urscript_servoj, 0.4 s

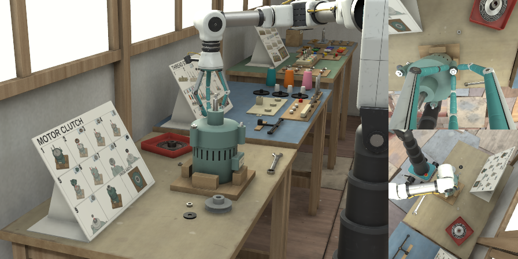R joints 76 57 -80 95 -98 88 -16, 518 -273 216, 0 0 -100, -60 -80 0, 26, tips 0 -19 199, 17 10 200, -17 10 199. Torso joints 407. Base. Camera 59 1417 696, 28 -91 -29, -96 -29 1
servoj([1.3343, 1.0035, -1.3972, 1.6550, -1.7080, 1.5434, -0.2863])
rq_move(217)
set_thumb([0.000, -0.019, 0.199])
set_index([0.017, 0.010, 0.200])
set_middle([-0.017, 0.010, 0.199])
set_torso([0.407])
set_base([0.000, 0.000, 0.0000])

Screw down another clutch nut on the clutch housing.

servoj([1.3641, 1.0034, -1.4365, 1.6524, -1.6949, 1.5325, -1.2298])
set_index([0.017, 0.010, 0.199])
set_middle([-0.016, 0.010, 0.199])
